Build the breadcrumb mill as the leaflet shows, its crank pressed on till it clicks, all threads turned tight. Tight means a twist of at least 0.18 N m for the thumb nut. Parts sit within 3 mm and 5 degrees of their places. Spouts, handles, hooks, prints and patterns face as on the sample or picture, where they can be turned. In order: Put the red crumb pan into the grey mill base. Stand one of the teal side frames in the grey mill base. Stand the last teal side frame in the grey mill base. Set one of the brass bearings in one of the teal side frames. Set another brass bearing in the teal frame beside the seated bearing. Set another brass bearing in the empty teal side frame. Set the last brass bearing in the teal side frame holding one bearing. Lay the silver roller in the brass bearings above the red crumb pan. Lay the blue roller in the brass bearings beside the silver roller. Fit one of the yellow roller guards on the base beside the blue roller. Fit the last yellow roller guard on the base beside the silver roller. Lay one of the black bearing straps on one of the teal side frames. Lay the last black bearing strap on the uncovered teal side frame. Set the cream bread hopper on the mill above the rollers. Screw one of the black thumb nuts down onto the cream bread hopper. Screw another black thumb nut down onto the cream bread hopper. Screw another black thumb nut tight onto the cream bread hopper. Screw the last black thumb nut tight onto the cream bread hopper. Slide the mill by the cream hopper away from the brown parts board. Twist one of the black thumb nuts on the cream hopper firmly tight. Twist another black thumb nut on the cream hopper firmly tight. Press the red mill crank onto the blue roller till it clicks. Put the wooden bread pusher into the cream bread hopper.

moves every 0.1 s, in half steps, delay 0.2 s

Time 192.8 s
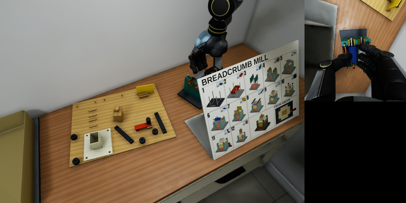C548 R549619400493599510444488582016t500479675i530518678m500518678r470518678e612467335

R379522512500522500500e402528533
R376526513500524500500e399534530
R378526514502524501500e398538527
R378526514502522501500
R381526513502522501500
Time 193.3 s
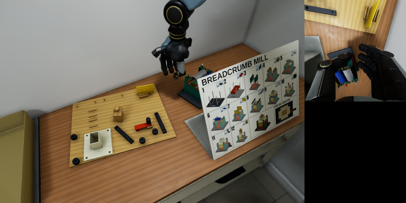C548 R516625404496599510463489592016t500479675i530518678m500518678r470518678e588475345

R397526511502520501500
R414522508502516501500
R440520506502512501500e452532509
R461520505502508501500
R481518505
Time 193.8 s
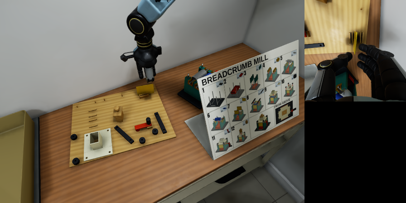C548 R487632408498599511481488598016t500479675i530518678m500518678r470518678e561488350

R493514501
hold
R503502499
hold
hold
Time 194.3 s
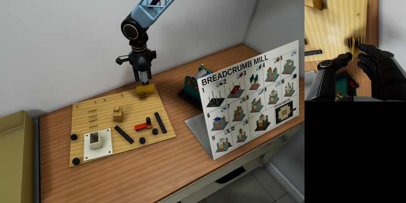C548 R485635408498599512483488598016t500479675i530518678m500518678r470518678e558491351

R500500500
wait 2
R499510502t500497501i500503500m500503501r500504500
R498520504
R498532504
R499536502m500501500
R500528500t500499500
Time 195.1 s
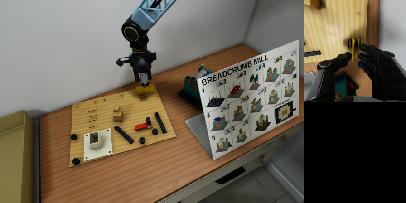C548 R484638409498599512483488598020t500477676i530520679m500520678r470521678e558492351

R500516500
R502508501
hold
hold
R500498500
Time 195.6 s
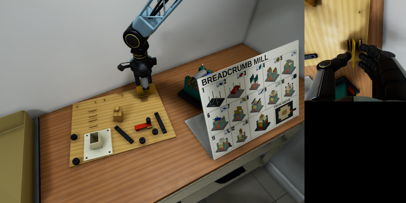C548 R485644409498599512482488598021t500476676i530521679m500521678r470522678e556496353

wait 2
Rt500504500i500495500m500496500r500496500
R500500500t500506500i500494500m500494500r500494500
Ri500494500
Rt500506500i500494500m500494500r500494500
Rt500506500i500494500m500494500r500494500
R500500500t500506500i500494500m500494500r500494500
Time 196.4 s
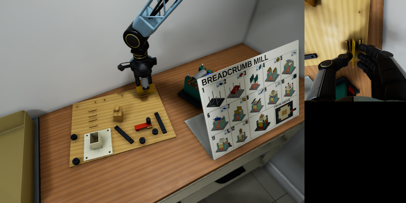C548 R484643409498599512483488598011t500481676i530516679m500516678r470516678e556496353

Rt500506500i500494500m500494500r500494500
Rt500506500m500495500r500494500
Rt500509496i500495498m500495498r500495498
Rt500519490i500490495m500490495r500491495
Rt500526484i500486492m500486492r500487492
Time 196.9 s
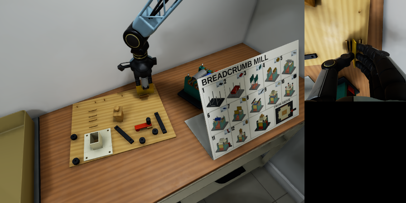C548 R484643409498599512483488598000t500486677i530510679m500510679r470510679e556496353

Rt500525485m500487493r500487493
Rt500526486i500485493m500485493r500485494
R500500500t500525487m500485494
Ri500485494
hold
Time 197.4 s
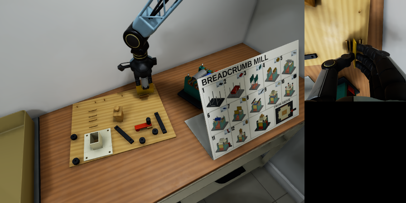C548 R484644409498599512483488598000t500488675i530509678m500509678r470510678e556496353

hold
R500490500
R503478499
R509464500502498501500
R522452499504496502500e531462485
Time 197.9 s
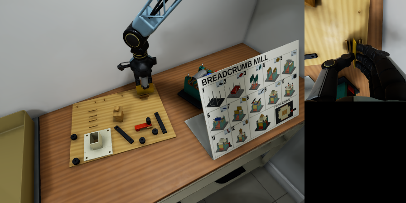C548 R484642409498599512483488598000t500488676i530508678m500509678r470509678e556495353

R549444498508490501500e545442476
R577440499513484501500e555428465
R597440497517480501500e564418454
R608442497519478502500
R615444498518476504500
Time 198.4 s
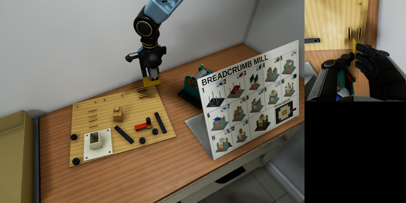C548 R497628409495598520474480594000t500488676i530508678m500509678r470509678e565482347

R617446497518474504500
R617450497518474504500
R616452499519476506500
R612456499516476507500
R606464498516478507500
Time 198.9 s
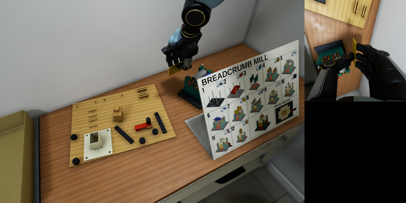C548 R528614408485592535454462580000t500488676i530508678m500509678r470509678e583461331

R590482500513480506500
R566498499509484504500
R541516501505490504500e487498499
R520526500503496503500e448502508
R503526497e452504509
